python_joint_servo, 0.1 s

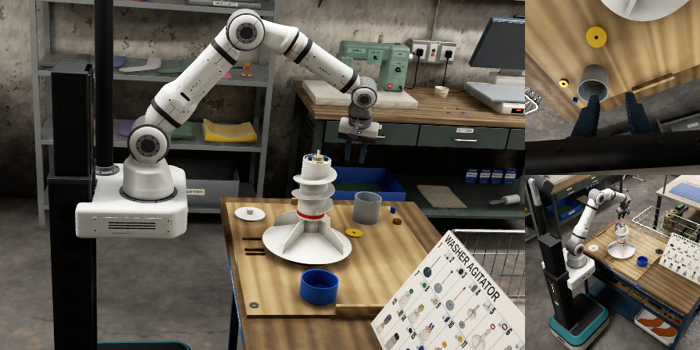R joints 4 32 87 19 58 -83, 663 23 260, 9 27 -96, -94 35 1, 31. Torso joints 513. Base. Camera 88 -1752 917, 16 91 -37, 99 -13 9
arm.servo_j([0.063, 0.557, 1.525, 0.326, 1.011, -1.442])
arm.gripper.move(0.031)
torso.move(0.513)
base.move(0.000, 0.000, 0.000)

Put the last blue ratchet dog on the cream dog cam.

arm.servo_j([0.011, 0.671, 1.438, 0.357, 0.910, -1.269])
